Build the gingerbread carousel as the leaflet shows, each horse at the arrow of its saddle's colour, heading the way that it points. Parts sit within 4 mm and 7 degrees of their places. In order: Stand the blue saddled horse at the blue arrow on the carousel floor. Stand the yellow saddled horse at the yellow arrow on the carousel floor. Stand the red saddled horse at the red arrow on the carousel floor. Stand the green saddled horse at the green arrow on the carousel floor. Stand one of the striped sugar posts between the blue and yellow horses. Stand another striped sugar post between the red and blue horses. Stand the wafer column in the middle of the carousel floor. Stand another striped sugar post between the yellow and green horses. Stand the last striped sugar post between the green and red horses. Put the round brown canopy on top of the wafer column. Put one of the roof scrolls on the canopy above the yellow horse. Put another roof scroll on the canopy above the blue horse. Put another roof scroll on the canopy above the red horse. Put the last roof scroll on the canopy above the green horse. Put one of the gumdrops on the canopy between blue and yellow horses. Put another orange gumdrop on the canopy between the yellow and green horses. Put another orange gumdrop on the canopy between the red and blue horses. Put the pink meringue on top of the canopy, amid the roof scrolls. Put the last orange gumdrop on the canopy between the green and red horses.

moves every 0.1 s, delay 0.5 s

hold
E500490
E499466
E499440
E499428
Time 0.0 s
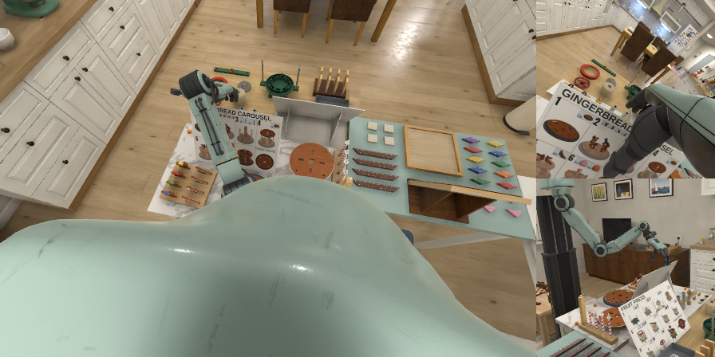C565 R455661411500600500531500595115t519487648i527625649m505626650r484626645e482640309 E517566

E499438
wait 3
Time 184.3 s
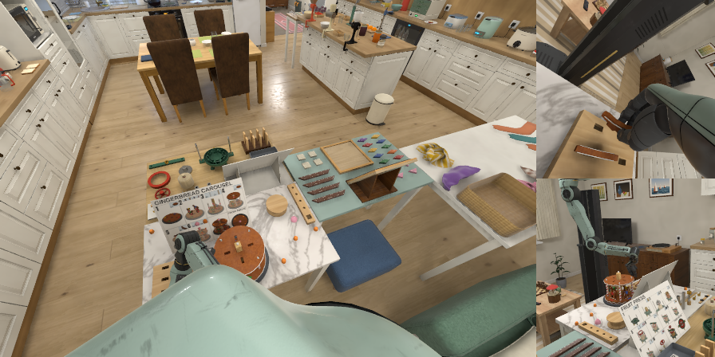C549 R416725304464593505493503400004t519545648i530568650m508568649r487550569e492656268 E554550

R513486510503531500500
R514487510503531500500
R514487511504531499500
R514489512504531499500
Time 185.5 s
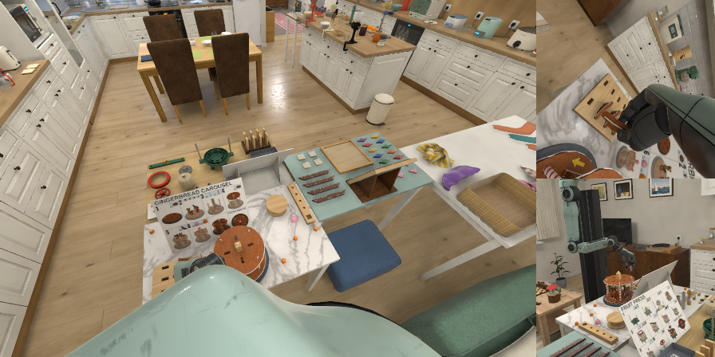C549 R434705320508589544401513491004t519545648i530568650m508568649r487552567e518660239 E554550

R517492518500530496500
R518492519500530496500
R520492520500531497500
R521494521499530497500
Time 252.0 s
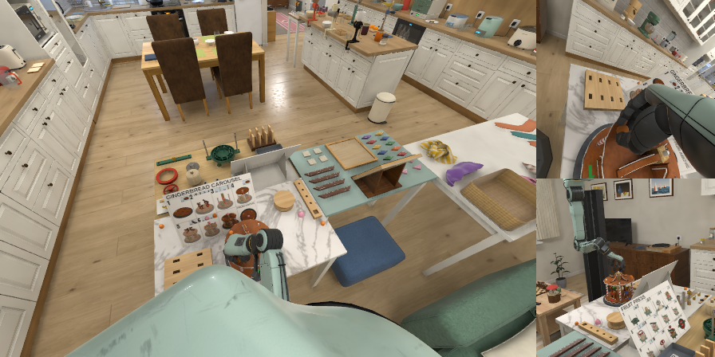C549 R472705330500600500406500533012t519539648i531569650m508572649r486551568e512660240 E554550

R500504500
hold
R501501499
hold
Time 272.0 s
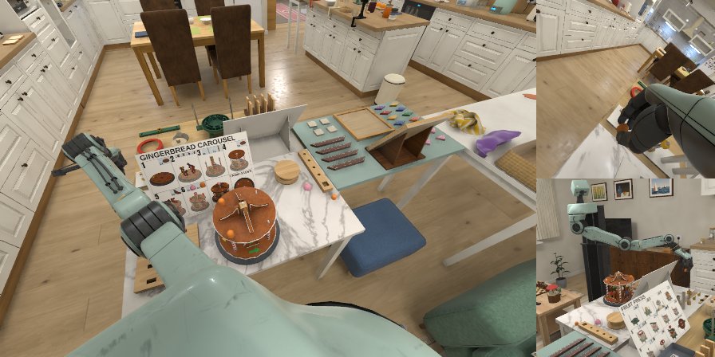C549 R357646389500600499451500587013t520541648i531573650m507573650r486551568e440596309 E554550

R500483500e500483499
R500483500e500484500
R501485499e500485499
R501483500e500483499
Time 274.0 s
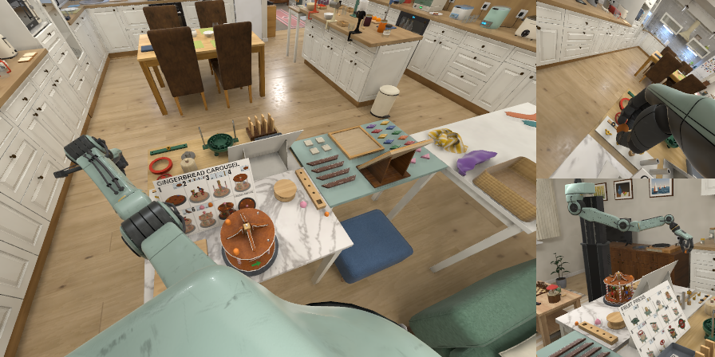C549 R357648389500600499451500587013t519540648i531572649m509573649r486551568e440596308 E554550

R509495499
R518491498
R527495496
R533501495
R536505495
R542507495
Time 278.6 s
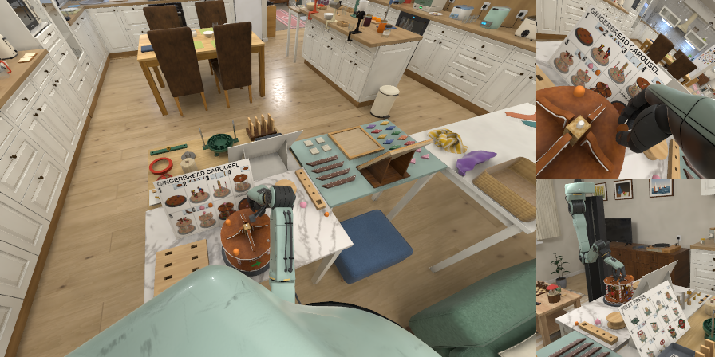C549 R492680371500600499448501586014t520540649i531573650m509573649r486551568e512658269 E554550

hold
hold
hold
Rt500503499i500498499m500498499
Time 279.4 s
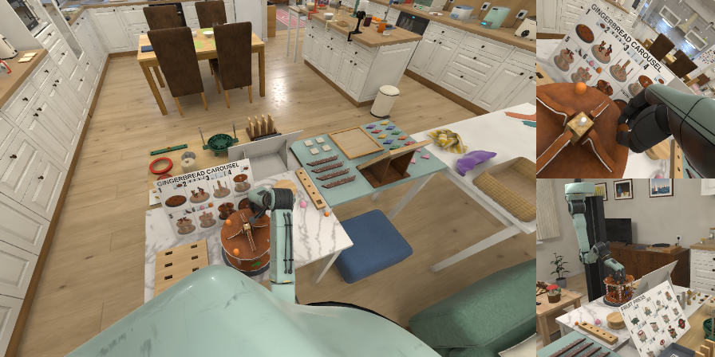C549 R492683371500600499448501586014t520540649i531573650m509573649r486551568e512658268 E554550

Rt500499500
Rt500495500i500506500m500505500r500500501
Rt500491500i500508500m500508500r500498505
Rt500491500i500509500m500508500r500499506
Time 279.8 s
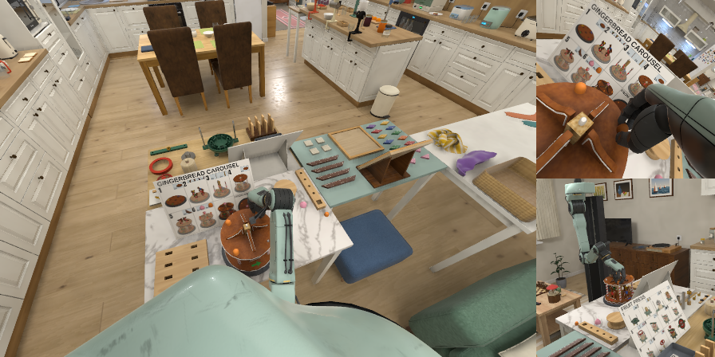C549 R492683371500600499448501586016t520539649i531573650m509574650r486551568e512658268 E554550

Rt500494500i500505500r500499507
Rr500499506
Rr500499505
R500494500r500499503
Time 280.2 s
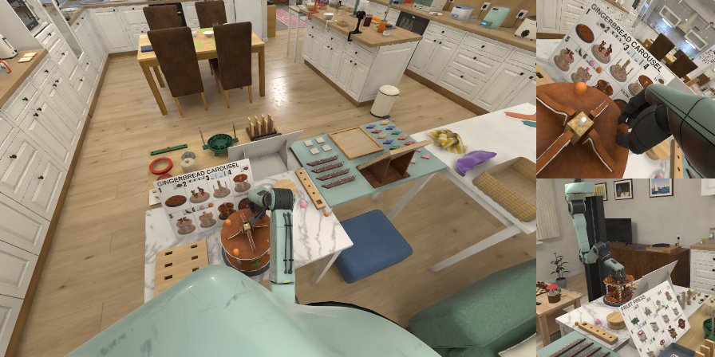C549 R492683371500600499448501586023t520535649i531578650m509578650r486551568e512658268 E554550

R500484500
R500477500
R500477500
R500483500
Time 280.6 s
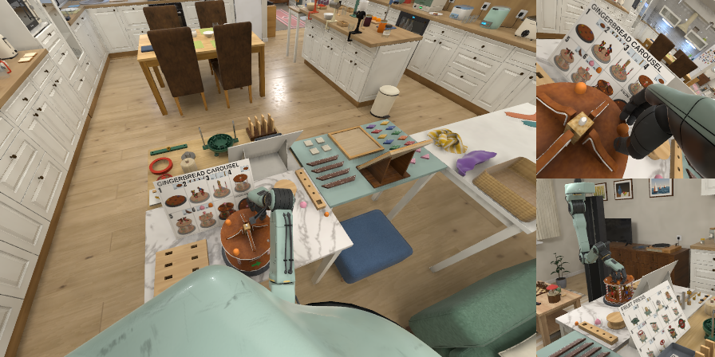C549 R492683371500600499448501586037t519528649i531584650m509584650r486549577e512658268 E554550

R500493500
R500498500
hold
hold
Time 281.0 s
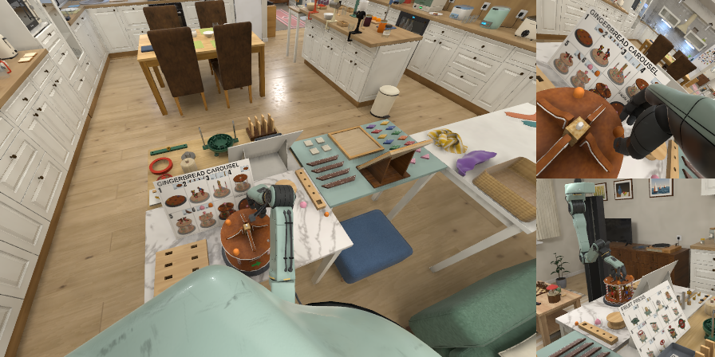C549 R492676371500600499448501586037t519528649i531584650m509584650r486548579e512657272 E554550

R507498504500502500500t500496500i500504500m500504500
R515497509500504500500t500494500i500506500m500506500
R524505516500505500500
R533516521500507500500
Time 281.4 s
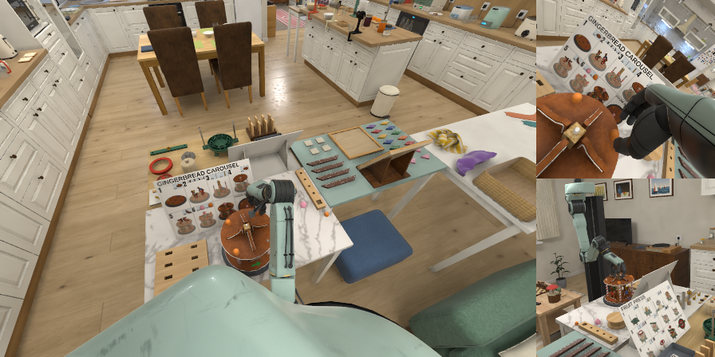C549 R492673371500600499448501586037t519528649i531584650m509584650r486548579e512657273 E554550

R539523525501510500500
R542526527501512500500
R543528527501513500500
R543529527501514499500
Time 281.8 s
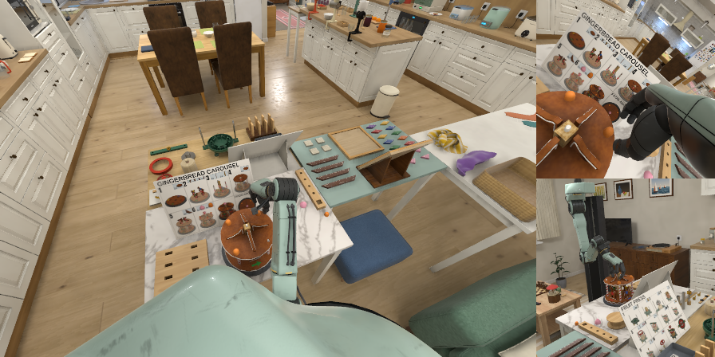C549 R498673375500600499453501588048t519523649i531590650m509590650r486548579e513656275 E554550

R543529527501514499500
R543528527501514499500
R544528527501513499500
R542528526502512499500
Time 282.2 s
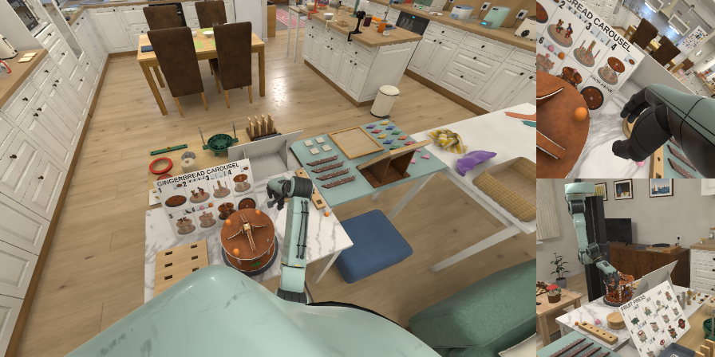C549 R516685386499600499468501595049t519522649i531590650m509590650r486548579e517654279 E554550

R537528523502511499500
R530527519501508499500
R518522512501505499500
R508517505501503498500
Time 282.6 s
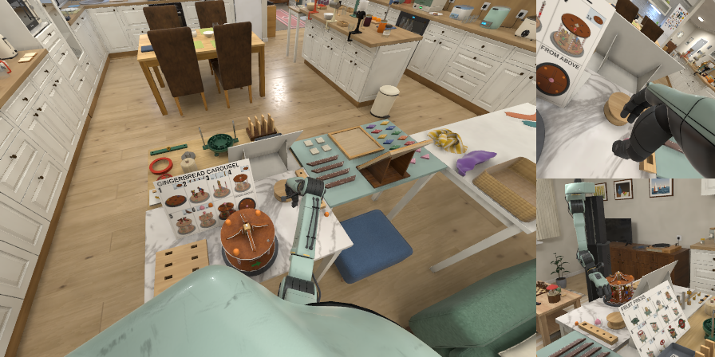C549 R535697398499600498488501599049t519522649i531590650m509590650r486548579e523651287 E554550

R502510501
hold
R500500499501501500500
hold
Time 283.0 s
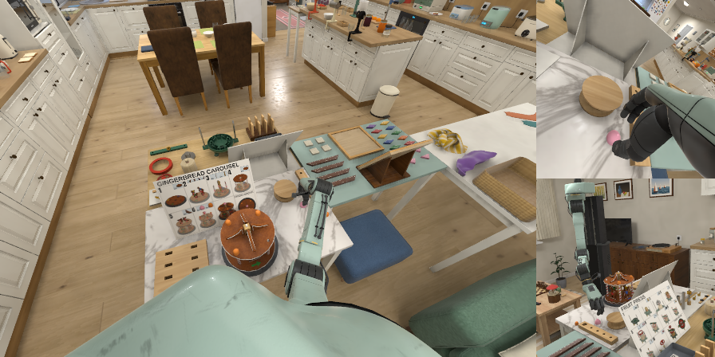C549 R548709406498600499501501600049t519522649i531590650m509590650r486548579e527646295 E554550

hold
hold
hold
R500506500
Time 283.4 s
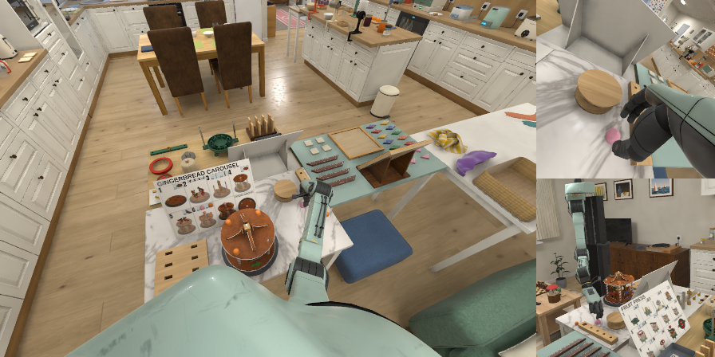C549 R549712407500600500502500600049t519522649i531590650m509590650r486548579e527646295 E554550

R500513500500499500500
R500519499
R501521499
R501518499
R500512499
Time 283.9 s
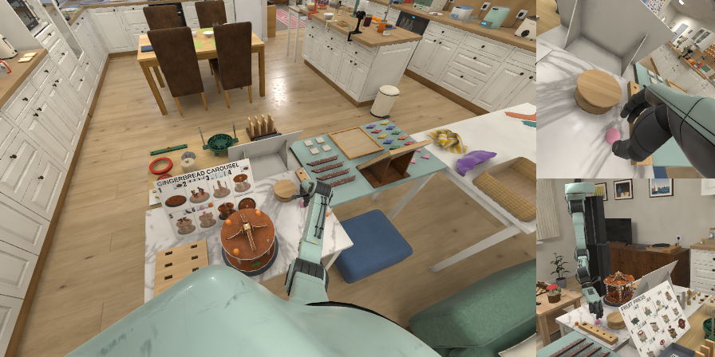C549 R549713407500600500503500600049t519522649i531590650m509590650r486548579e527646295 E554550

R500506499
hold
hold
Rt500504500i500499500m500498500
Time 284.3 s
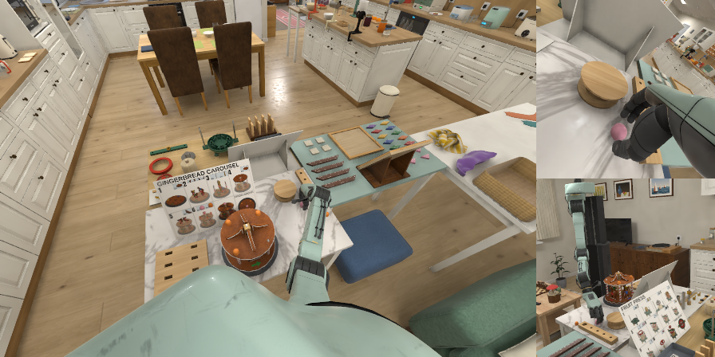C549 R549721406500600500502500600049t519522649i531590650m509590650r486548579e528645296 E554550

Rt500507500i500496500m500495500
hold
Rt500505500i500496500m500495500
Rt500504500i500496500m500495500
Rt500504500i500496500m500495500
Rt500504500i500496500m500495500
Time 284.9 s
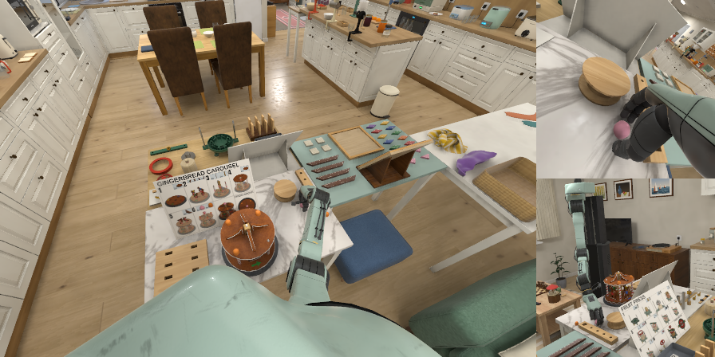C549 R549723406500600500502500600046t519524649i531590650m509589650r486548579e528645296 E554550

Rt500499500i500496500m499500500
R500499500t500499500i500496501
R498491499t500503499i500501500m500499499
R494481497t501508498i500500499m500496499r500500499
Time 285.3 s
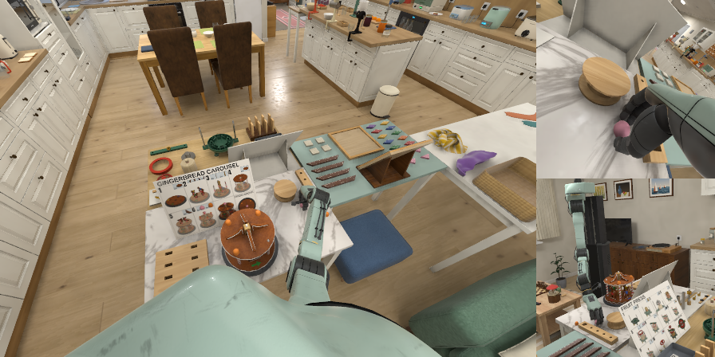C549 R549723406500600500502500600033t519531649i531584650m509582650r486548579e528645296 E554550

R485472492t501508498r500500496
R475468487t500508498i499497499m500496499
R467465483500499500500i499496500m500495499r500500496
R461464480t500508498i499495499r500500497
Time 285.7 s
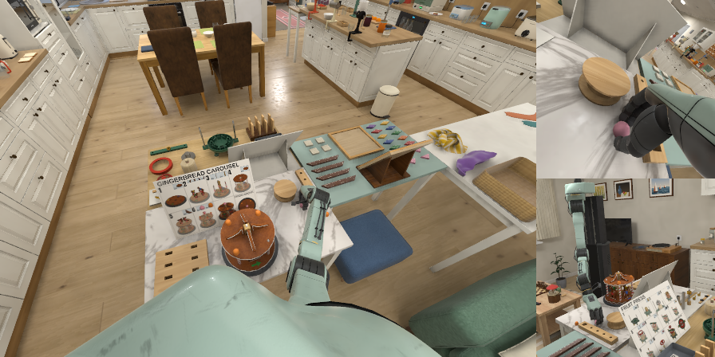C549 R549722406500600500502500600032t519530649i531580650m508582650r486548579e528646296 E554550

R459465478499499500500t500509498m500494498r500500497
R459466476r500501497
R459467473r500501497
R460468470r500501497
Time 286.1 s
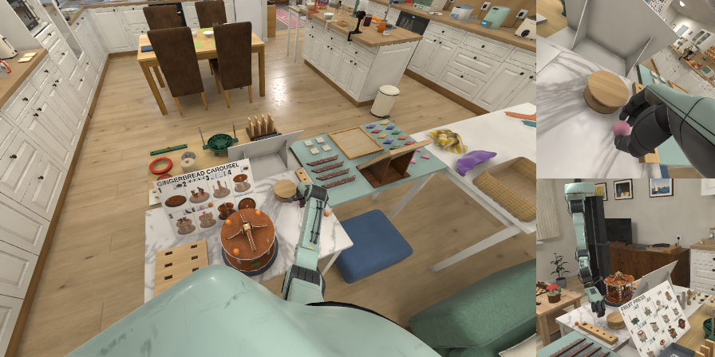C549 R541709402500600501502499600029t520533648i531582650m508581650r486548576e522651287 E554550

R462469467499499501500
R463470465r500501498
R463471463
R464472462499499500500
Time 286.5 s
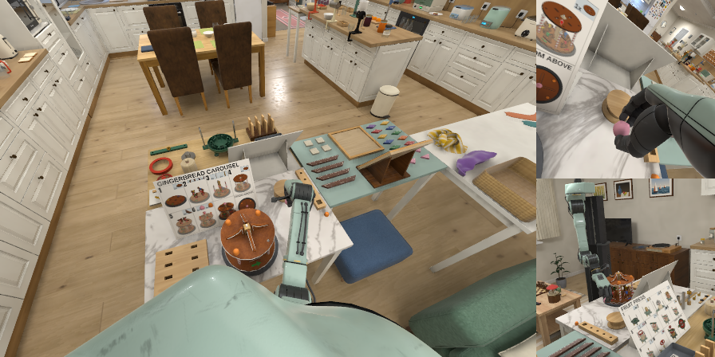C549 R523693392501600501501499600028t520533648i531581650m508580650r486549572e515656277 E554550

R465473461r500501499
R465474460498499501500
R467476462498499501500
R469480465
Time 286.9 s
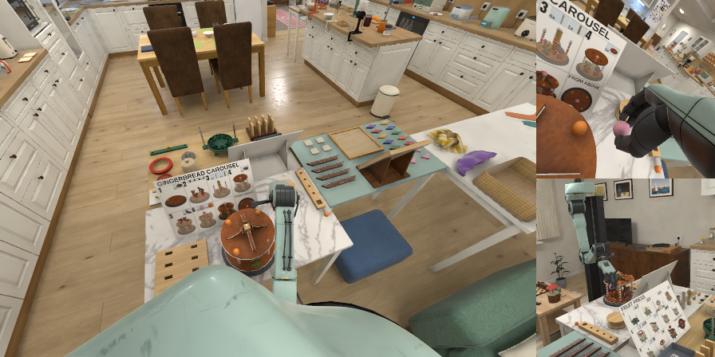C549 R506679377500600501500499600028t520533648i531581650m508580650r486550569e511658267 E554550

R477492474
R487505486
R494507494
hold
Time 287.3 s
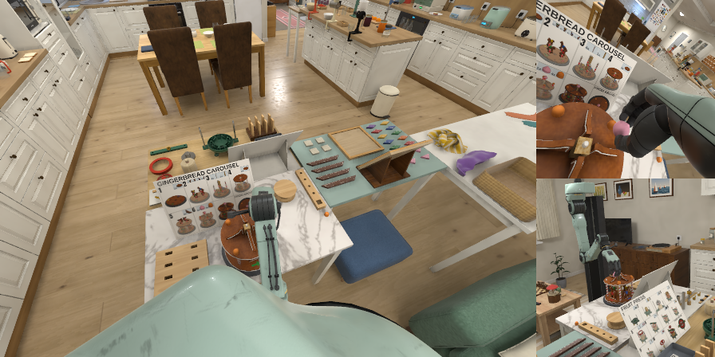C549 R490667360500600501499499600028t520533648i531581650m508580650r486551567e509659259 E554550

R500501500
hold
hold
hold
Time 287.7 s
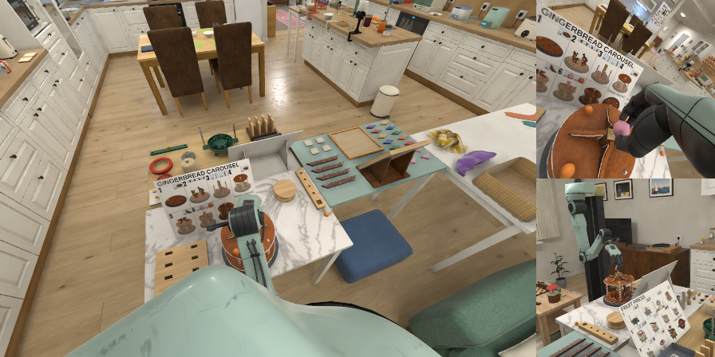C549 R482665350500600501499499600028t520533648i531581650m508580650r486551567e509660255 E554550

hold
R501502501500499500500
R501504502
R500505501
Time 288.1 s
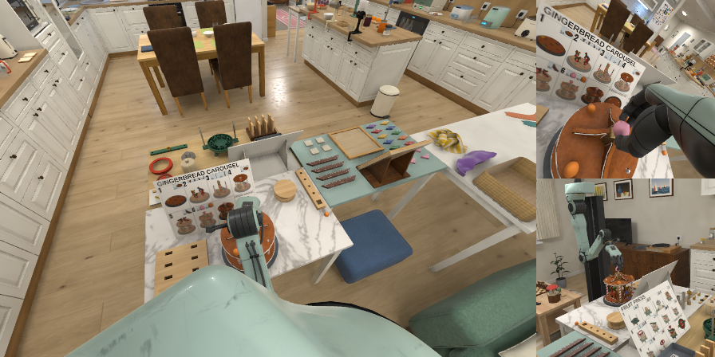C549 R482666350500600500499500600028t520533648i531581650m508580650r486551567e509660255 E554550

R500504500
R500503500
R500504500
R500505500
R500504500
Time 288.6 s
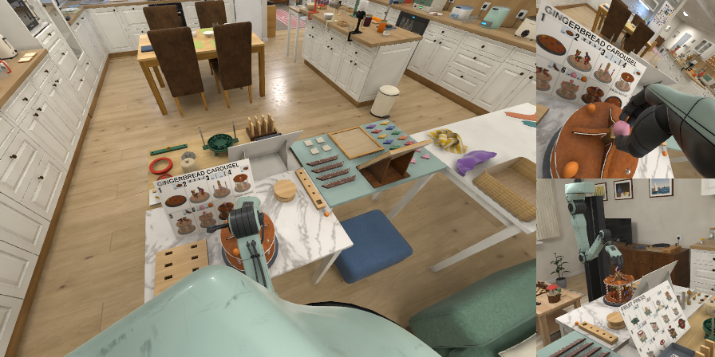C549 R482667351500600500498500600028t520533648i531581650m508580650r486551567e509660254 E554550

R500504500
R500505500
hold
hold
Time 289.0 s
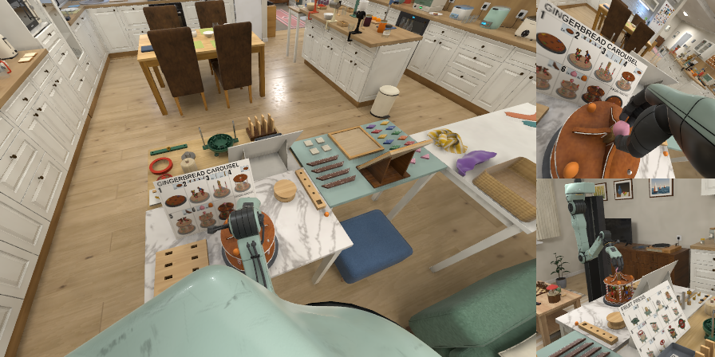C549 R482669350500600500498500600028t520533648i531581650m508580650r486551567e509660253 E554550

hold
R500500500
R500498500
hold
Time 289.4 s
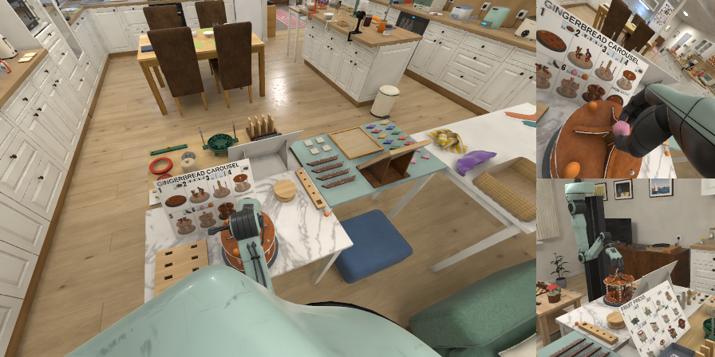C549 R482670351500600500498500600028t520533648i531581649m508579649r486551567e509660252 E554550

hold
hold
Rt500504499i500498499m500497499
Rt500499500i500499500m500499500
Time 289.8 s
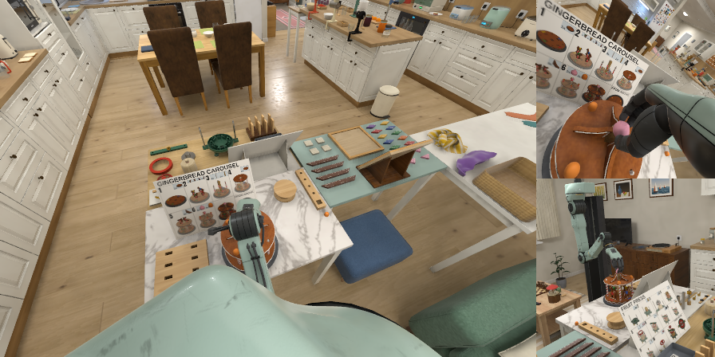C549 R482670351500600500498500600028t520533648i531581649m508580649r486551567e509660252 E554550

Ri500501500m500501500
hold
Rt500500499i500502500m500502500
Rt500499500
Rt500495500i500505500m500505500r500500501
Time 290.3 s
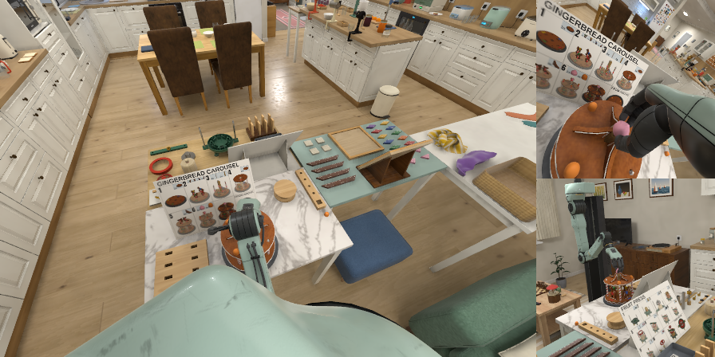C549 R482670351500600500498500600030t520532648i531581649m508580649r486551567e509660252 E554550

Rt500491500i500508500m500509500r500498506
Rt500492500r500499506
Ri500503500r500499507
Rr500499506
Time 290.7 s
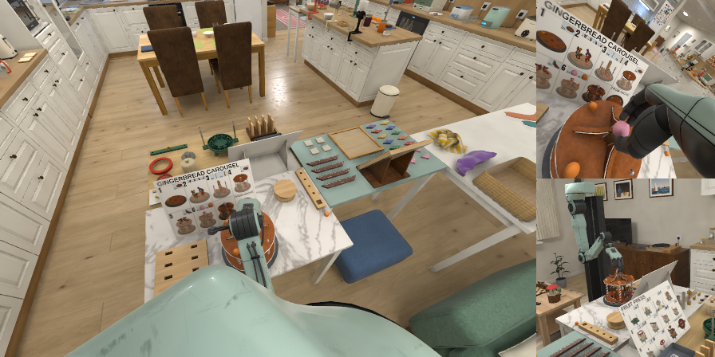C549 R482670351500600500498500600032t520531648i531583650m508582650r486551567e509660252 E554550

Rr500499505
R500496500r500499503
R500490500
R500484500
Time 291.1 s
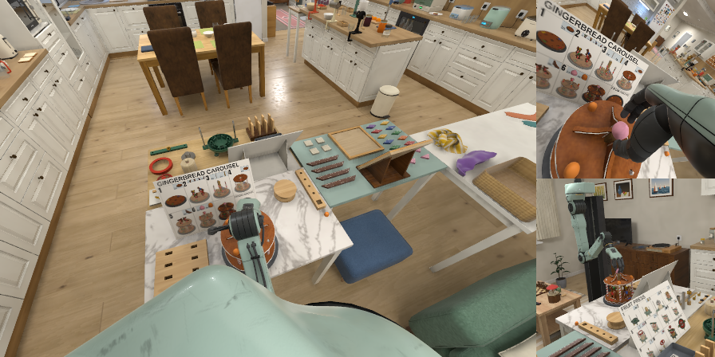C549 R482670351500600500498500600049t519522648i531591650m508590650r486550574e509660252 E554550

R500479500
R500480500
R500484500
R500490499500499500500
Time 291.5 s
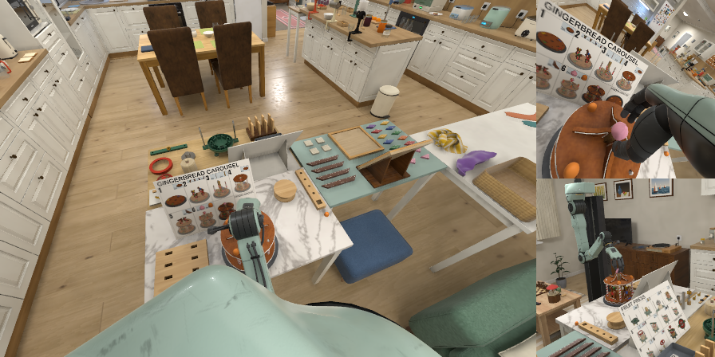C549 R482668351500600500498500600050t519522648i531591650m508591650r486548579e509660254 E554550

hold
R501499500500500500500
hold
hold
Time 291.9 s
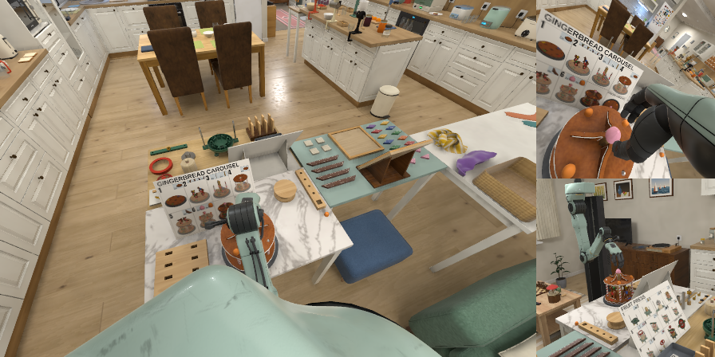C549 R482660351500600500498500600050t519522648i531591650m508591650r486548579e507659259 E554550

R508498504500502500500t500503500i500497500m500497500
R518498509500505500500t500504500i500496500m500495500
R531506514500508500500i500496500
R542517518500511500500t500503500i500496500m500497500
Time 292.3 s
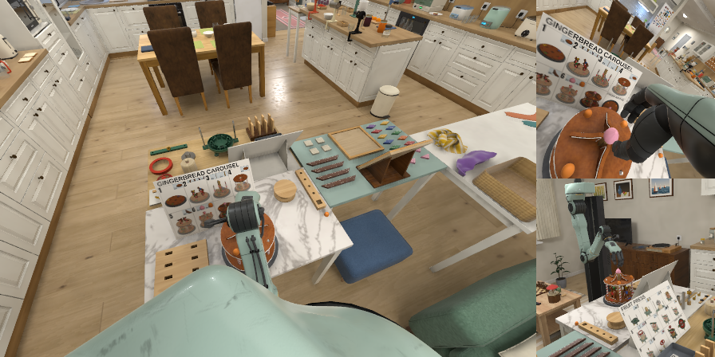C549 R482658351500600500497500600050t519522648i531591650m508591650r486548579e507659260 E554550

R548524521500514500500t500501500i500500501m500499500
R551528522500517499500t500505500i500499500m500498500r500500498
R552529523501518499500t500501500i500499500m500499500r500500501
R553529524501518499500i500498500r500500501
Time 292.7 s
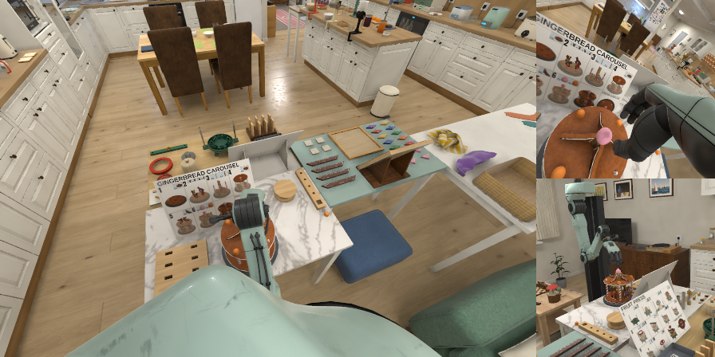C549 R490659354500600500505500600043t520525648i531587650m508586650r486548579e508659261 E554550

R553530523501519499500t500503500i500496500m500498500r500500499
R553530523501520499500t500500501i500499500m500501500r500500501
R552529524501520499500i500501500m500501500r500500501
R552529523501520498500r500500501
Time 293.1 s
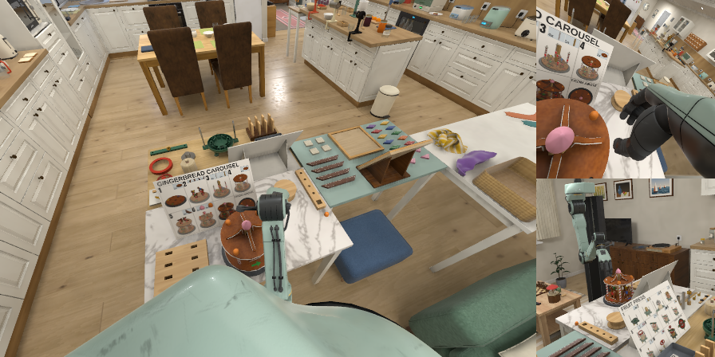C549 R512671364499600500528501596037t520528648i531585650m508584650r486548578e511659261 E554550

R553529523501519498500
R552529524501518499500
R551528523501518499500
R550527522501517499500
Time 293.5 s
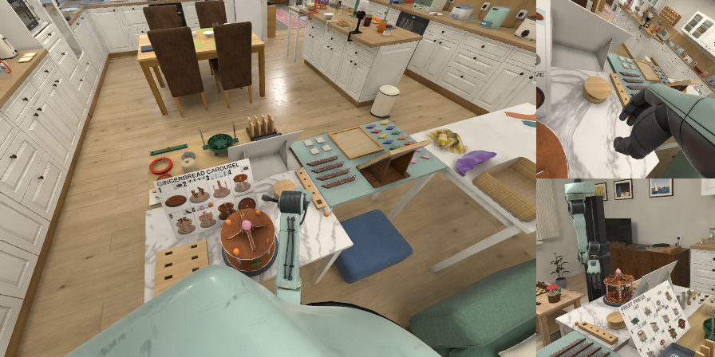C549 R536684374499600499555501583037t520528649i531584650m508585650r486548580e514658268 E554550

R546527521501514499500
R540527518501512498500
R527524512501508498500
R513520506501504499500
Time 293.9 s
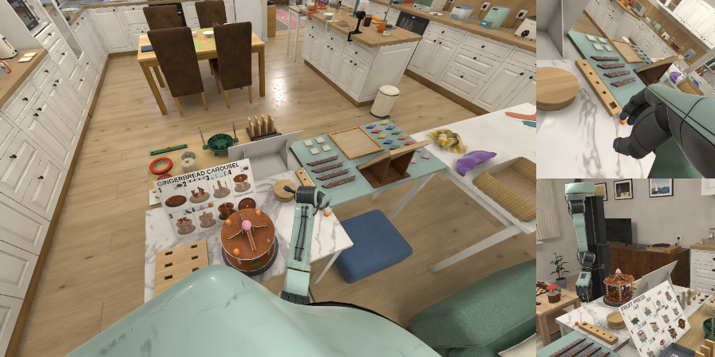C549 R559697384499600499576501564038t520528649i531585650m508585650r486548580e520654280 E554550

R504512502501502499500
hold
hold
hold
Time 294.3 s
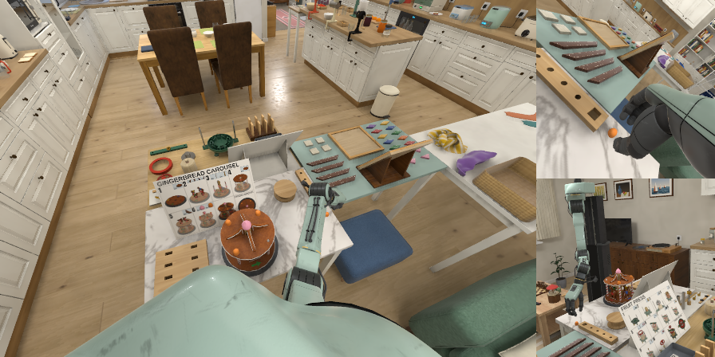C549 R576709392499600499587501550038t520528649i531585650m508585650r486548580e526648291 E554550

hold
hold
hold
R500506500
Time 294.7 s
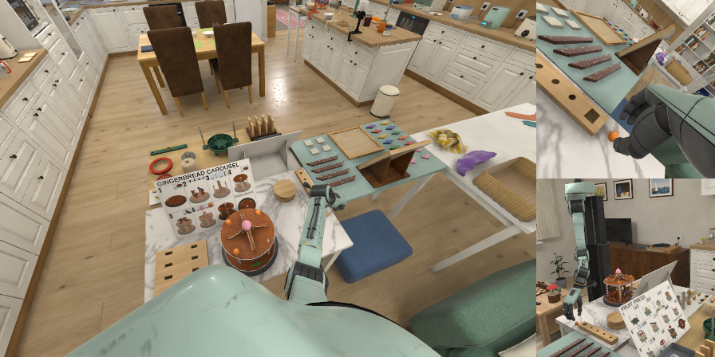C549 R578712393500600500588500548038t520528649i531585650m508585650r486548580e527648293 E554550

R500512499
R500518499
R500520499
R499517499501501500500
R499512499
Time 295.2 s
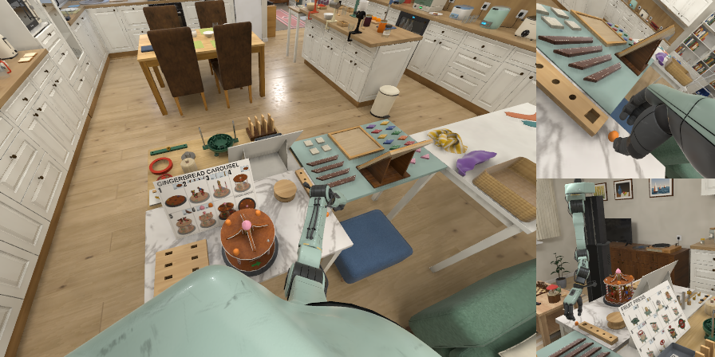C549 R578713393500600500588500548038t520528649i531585650m508585650r486548580e527648293 E554550

R500506499
hold
R500500500
hold
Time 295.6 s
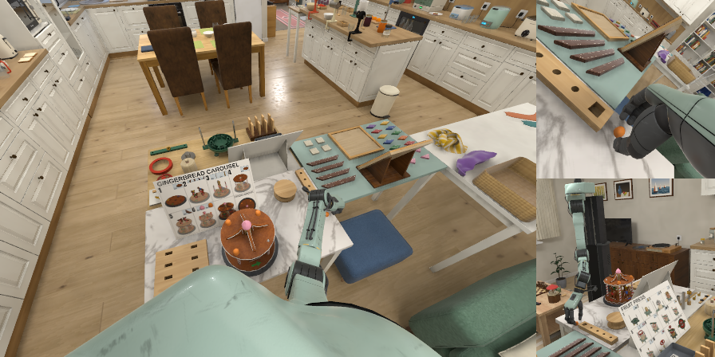C549 R577721392500600500588500548038t520528649i531585650m508585650r486548580e527647293 E554550

Rt500504500i500498500m500499500
Rt500507500i500495500m500495500
Ri500495500
Rt500506499i500495500m500495500
Rt500505499i500495500m500495500
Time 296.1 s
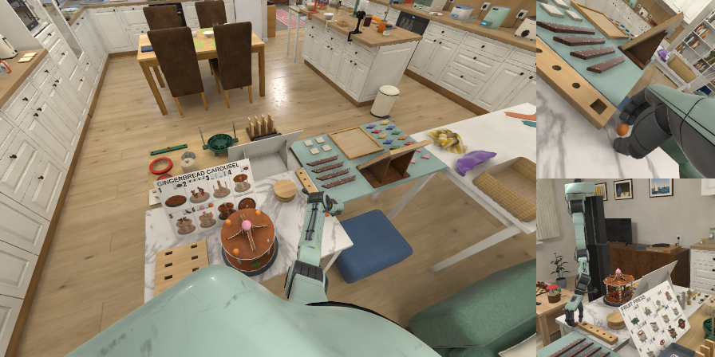C549 R577723392500600500588500548038t520528649i531585650m508585650r486548580e527647293 E554550

Rt500504500i500495500m500495500
Rt500503500i500495500m500495500
Rt500503500i500495500m500495500
Rt500504500i500494500m500495500
Rt499500500i500494500m500501500
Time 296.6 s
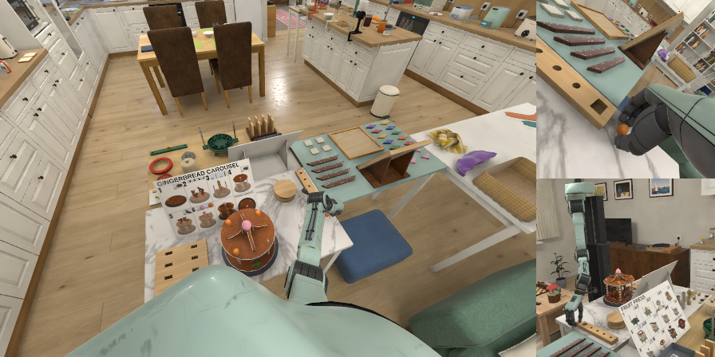C549 R577723392500600500588500548024t520535649i531578650m508579650r486548580e527647293 E554550

Rt500503499i499499499m500499499
Rt500508497i499498498m500496498r500500497
R500499500t501509498r500500496
R498491499500499500500t501507498
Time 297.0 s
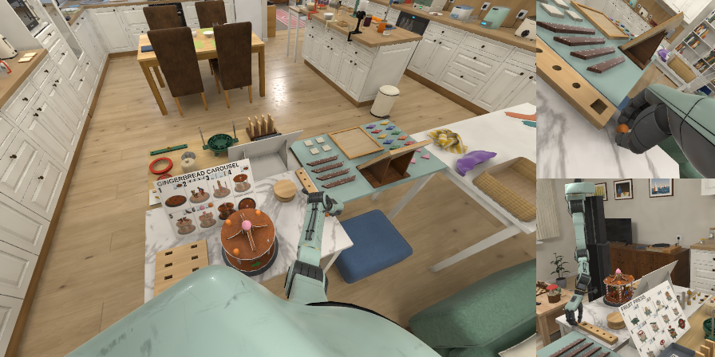C549 R577723392500600500588500548016t520538649i531572650m508573650r486548580e527647293 E554550

R495482496r500500496
R485477489500498500500
R475475482500496500500t500508498i499496499m499495498r500500497
R467475477500495500500t500509498i499495499r500501497
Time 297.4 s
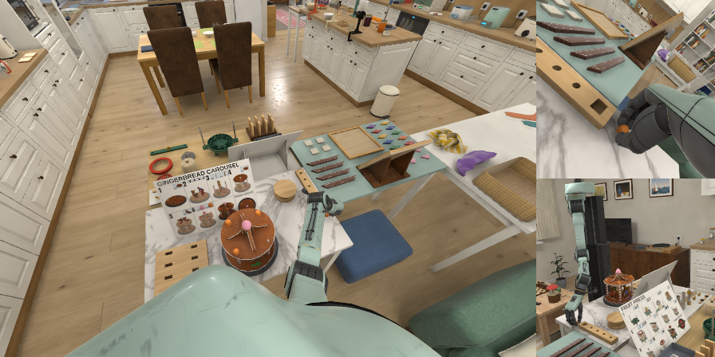C549 R577723392500600500588500548014t520539648i531571650m508573650r486548578e527647293 E554550

R462476474499495500500r500501497
R460476472499494500500r500501497
R458476471499493501500t500509497r500501497
R458476470499493501500
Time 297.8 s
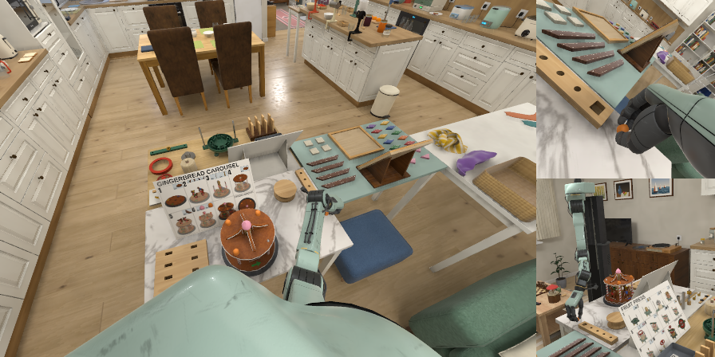C549 R572715389500600501587499550013t520539648i531571650m508573650r486548574e523652285 E554550

R458476470499493501500
R457476470499493501500r500502499
R457476471499493501500
R458476471499493501500
